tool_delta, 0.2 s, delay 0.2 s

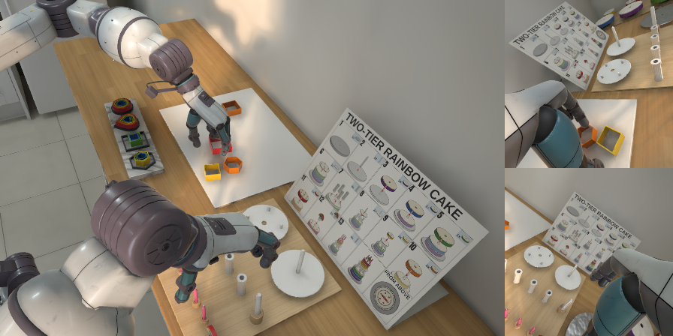R -13 584 352, 0 100 0, 84 0 54, 119, tips 21 -14 152, 30 130 154, 6 130 155. L -73 757 849, 0 100 -2, -92 1 39, 38, tips 21 -18 153, 21 -98 155, 9 -55 92. Base. Camera 1711, 4 70 71, 100 -6 0

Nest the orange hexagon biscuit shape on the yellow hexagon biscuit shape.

R500499500500500500500t500500500i500500500 L476443519502498491500t500500501i500500500m500500499 B500500500
